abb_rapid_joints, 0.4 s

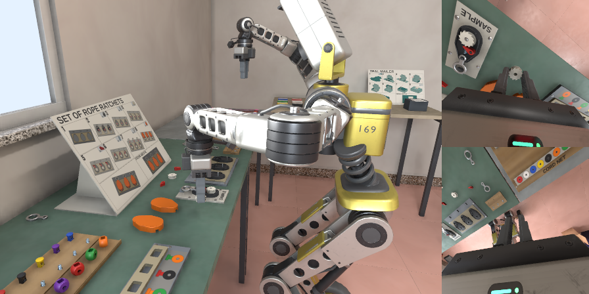R joints 144 56 -114 90 -60 113 -131, 391 -329 314, 0 0 -100, -27 -96 0, 15. L joints 118 80 -119 122 -86 87 -115, 348 341 61, 0 0 -100, -42 91 0, 27. Torso joints 287. Base. Camera 89 1001 425, 28 -91 -31, -96 -29 0
T_ROB_R: MoveAbsJ [144.3,56.0,-113.9,89.6,-60.4,112.6,-131.3], vmax, fine, tool0;
T_ROB_R: g_MoveTo 14.6;
T_ROB_L: MoveAbsJ [118.4,79.9,-118.9,121.6,-86.5,86.6,-114.9], vmax, fine, tool0;
T_ROB_L: g_MoveTo 27.2;
Set_torso [286.9];
Set_base [0.0,0.0,0.0];

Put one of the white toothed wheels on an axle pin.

T_ROB_L: MoveAbsJ [115.6,60.8,-112.6,123.4,-79.6,83.4,-98.4], vmax, fine, tool0;
T_ROB_L: g_MoveTo 0.0;
